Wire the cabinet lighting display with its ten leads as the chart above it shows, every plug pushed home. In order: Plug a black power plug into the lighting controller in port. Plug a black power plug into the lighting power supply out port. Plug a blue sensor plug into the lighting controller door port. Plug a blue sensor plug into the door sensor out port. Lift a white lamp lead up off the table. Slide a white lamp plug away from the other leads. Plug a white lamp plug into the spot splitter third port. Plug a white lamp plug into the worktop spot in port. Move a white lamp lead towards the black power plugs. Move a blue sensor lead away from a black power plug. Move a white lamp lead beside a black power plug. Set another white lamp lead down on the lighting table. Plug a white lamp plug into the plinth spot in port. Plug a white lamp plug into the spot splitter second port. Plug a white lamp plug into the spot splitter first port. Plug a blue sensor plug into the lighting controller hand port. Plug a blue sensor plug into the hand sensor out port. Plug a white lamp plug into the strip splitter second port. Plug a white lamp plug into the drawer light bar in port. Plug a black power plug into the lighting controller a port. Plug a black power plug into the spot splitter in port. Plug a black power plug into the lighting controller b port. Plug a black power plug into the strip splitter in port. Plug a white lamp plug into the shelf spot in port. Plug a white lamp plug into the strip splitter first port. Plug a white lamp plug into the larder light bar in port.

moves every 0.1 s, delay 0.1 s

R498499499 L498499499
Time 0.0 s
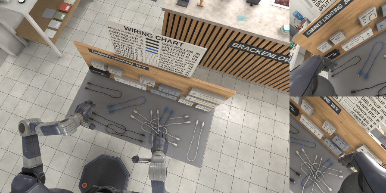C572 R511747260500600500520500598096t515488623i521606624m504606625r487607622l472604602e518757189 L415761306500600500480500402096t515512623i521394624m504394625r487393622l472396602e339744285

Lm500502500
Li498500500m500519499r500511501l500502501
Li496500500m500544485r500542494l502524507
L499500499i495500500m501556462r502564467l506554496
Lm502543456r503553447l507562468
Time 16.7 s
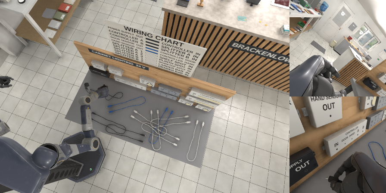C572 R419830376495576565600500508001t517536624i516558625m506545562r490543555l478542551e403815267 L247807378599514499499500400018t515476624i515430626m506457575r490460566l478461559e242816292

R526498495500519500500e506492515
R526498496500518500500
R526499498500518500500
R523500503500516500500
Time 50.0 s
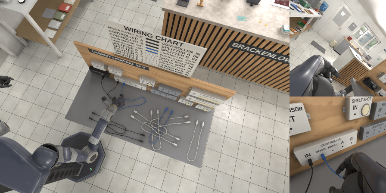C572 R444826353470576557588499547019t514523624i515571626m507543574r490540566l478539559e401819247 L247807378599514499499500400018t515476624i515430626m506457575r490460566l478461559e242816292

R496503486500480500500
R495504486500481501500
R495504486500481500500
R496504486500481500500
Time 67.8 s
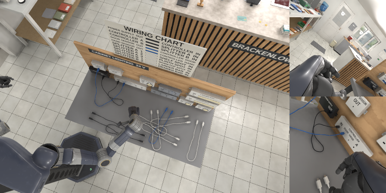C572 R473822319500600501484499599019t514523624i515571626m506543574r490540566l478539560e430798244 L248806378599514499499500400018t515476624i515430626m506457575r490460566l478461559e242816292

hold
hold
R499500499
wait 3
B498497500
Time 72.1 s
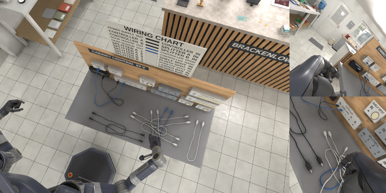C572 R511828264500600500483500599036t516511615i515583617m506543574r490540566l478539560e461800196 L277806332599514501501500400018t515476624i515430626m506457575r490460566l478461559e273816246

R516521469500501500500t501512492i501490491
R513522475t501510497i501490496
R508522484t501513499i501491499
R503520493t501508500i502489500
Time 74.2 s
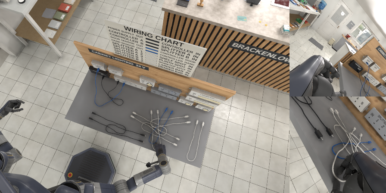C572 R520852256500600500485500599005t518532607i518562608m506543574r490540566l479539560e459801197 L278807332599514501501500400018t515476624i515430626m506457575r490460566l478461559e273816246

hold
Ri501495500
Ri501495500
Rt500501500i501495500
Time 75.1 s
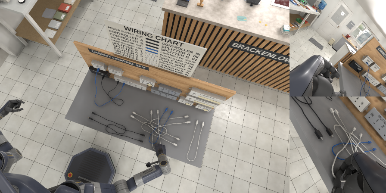C572 R520852256500600500485500599000t518538608i519552609m506543574r490540566l479539560e459801197 L277806332599514501501500400018t515476624i515430626m506457575r490460566l478461559e273816246

Rt500505496i500495496m500500499r500500498l500500499
Rt500506496i501494496m500500497r500500497l501500497
hold
Rm500500497r500500497
Rm500500497r500500497l501500498
Rm500500497l500500498
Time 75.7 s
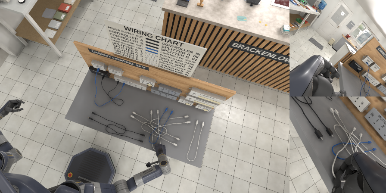C572 R520852256500600500485500599000t518539607i519551608m506543571r490540563l479539557e459801197 L278806332599514501501500400018t515476624i515430626m506457575r490460566l478461559e273816246

Rm500500497r500500497l500500498
Rm500500497l500500498
Rm500500497r500501497l500501498
R500494499m500500497l500501498e503497497
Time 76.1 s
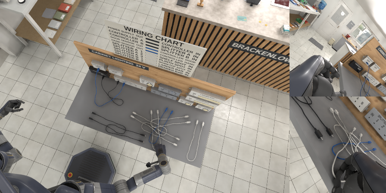C572 R520852256500600500485500599000t518539607i519551608m506544566r490540559l479540554e459801197 L278806332599514501501500400018t515476624i515430626m506457575r490460566l478461559e273816246

R499488499m500500497r500501498l500501498
R499481501m500501498r500501498
R499475503l500501499
R499468508m500501499r499501499l500501499
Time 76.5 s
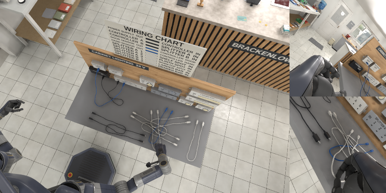C572 R520845257500600500485500599000t518538607i519551608m507544563r490541557l478541552e461800196 L278806332599514501501500400018t515476624i515430626m506457575r490460566l478461559e273816246

R498463514r499501499
R498460517r500502499
R498461518
R498461519r500501500e514482509
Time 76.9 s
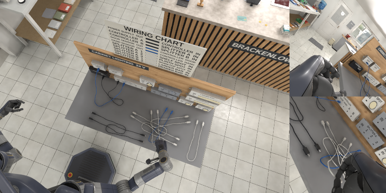C572 R519828264500600500485500599000t518538607i519551608m507545563r490543556l478542551e465795198 L278807332599514501501500400018t515476624i515430626m506457575r490460566l478461559e273816246

R498460520e514480510
R498460520e514480512
R498461520
R498461519
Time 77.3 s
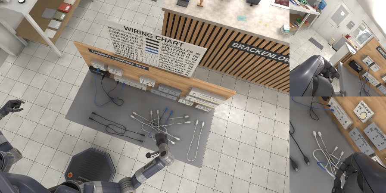C572 R519811274500600500485500599000t517538607i519552609m507545563r490543556l478542551e471786203 L278807332599514501501500400018t515476624i515430626m506457575r490460566l478461559e273816246

R498461519
R498460518
R497460517
R498459516
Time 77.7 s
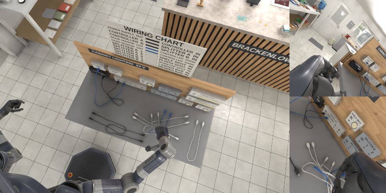C572 R518794282500600500485500599000t517538607i519552609m507545563r490543556l478542551e475776210 L278806332599514501501500400018t515476624i515430626m506457575r490460566l478461559e273816246

R498458515
R498457513
R498457510e506465513
R499456506
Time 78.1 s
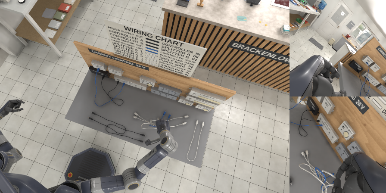C572 R518775288500600500485500599000t517538607i519552609m507545563r490543556l478542551e478762217 L278806332599514501501500400018t515476624i515430626m506457575r490460566l478461559e273816246

R499457502
R499462500
R499468499
R499481498
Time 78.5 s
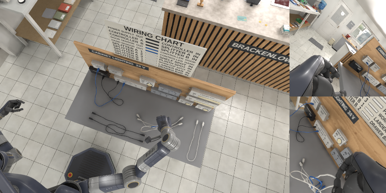C572 R518759289500600500485500599000t517538607i519552609m507545563r490543556l478542551e478749221 L277807332599514501501500400018t515476624i515430626m506457575r490460566l478461559e273816246

hold
hold
hold
hold
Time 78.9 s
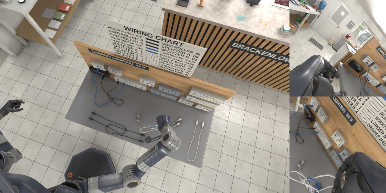C572 R518758289500600500485500599000t517538607i519552609m507545563r490543556l478542551e478748221 L278806332599514501501500400018t515476624i515430626m506457575r490460566l478461559e273816246

hold
hold
hold
hold
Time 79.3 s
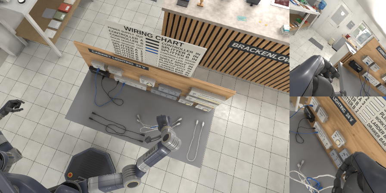C572 R518758289500600500485500599000t517538607i519552609m507545563r490543556l478542551e478748221 L277806332599514501501500400018t515476624i515430626m506457575r490460566l478461559e273816246

hold
hold
Re499502506
Re498504510
Re496505514 Le499500501
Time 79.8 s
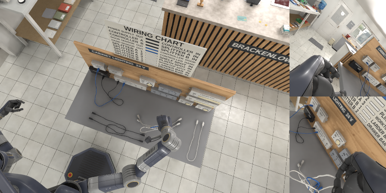C572 R518758289500600500485500599000t517538607i519552609m507545563r490543556l478542551e478750223 L278806332599514501501500400018t515476624i515430626m506457575r490460566l478461559e273816246

Re495505516 Le499499500
Re495504516
Re494504516
Re494503515
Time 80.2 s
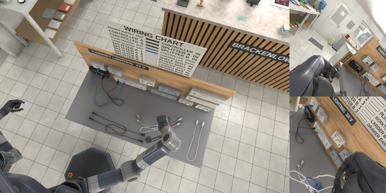C572 R518758289500600500485500599000t517538607i519552609m507545563r490543556l478542551e475752229 L278806332599514501501500400018t515476624i515430626m506457575r490460566l478461559e273816246

R499496499e495498513
R499490498e497492507
R498484499
R499480498
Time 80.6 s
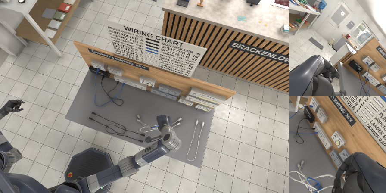C572 R518755289500600500485500599000t517538607i519552609m507545563r490543556l478542551e474750233 L278806332599514501501500400018t515476624i515430626m506457575r490460566l478461559e273816246

R499476498
R499475499
R499479499e495476506
R499489499
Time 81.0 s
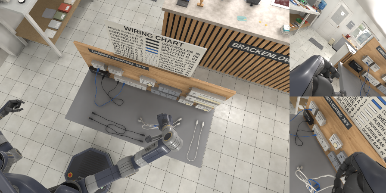C572 R518746289500600500485500599000t517538607i519552609m507545563r490543556l478542551e473739234 L278806332599514501501500400018t515476624i515430626m506457575r490460566l478461559e273816246

hold
hold
hold
hold
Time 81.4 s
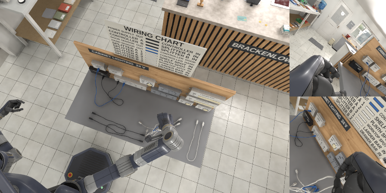C572 R518744289500600500485500599000t517538607i519552609m507545563r490543556l478542551e473739234 L278807332599514501501500400018t515476624i515430626m506457575r490460566l478461559e273816246

hold
hold
hold
hold
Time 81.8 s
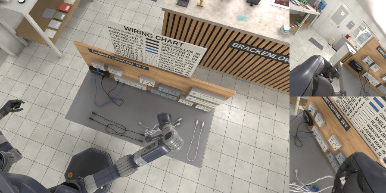C572 R518744289500600500485500599000t517538607i519552609m507545563r490543556l478542551e473739234 L277806332599514501501500400018t515476624i515430626m506457575r490460566l478461559e273816246

hold
hold
hold
hold
